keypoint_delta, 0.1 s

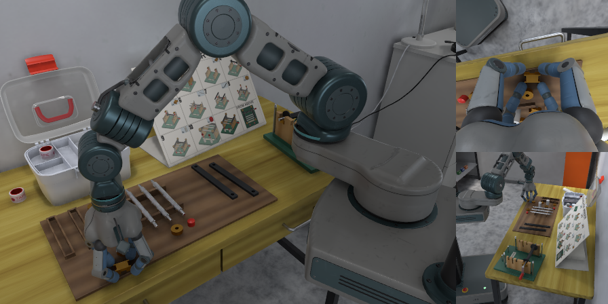R -215 599 544, 0 100 0, -94 0 33, 41, tips 0 -30 157, 29 0 157, 0 30 157, -30 0 157. Base. Camera 624, 0 52 85, 100 0 0

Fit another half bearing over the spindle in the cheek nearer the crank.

R500500500495500502506501498t500505500i496500500m500496500r505500500 B500500500
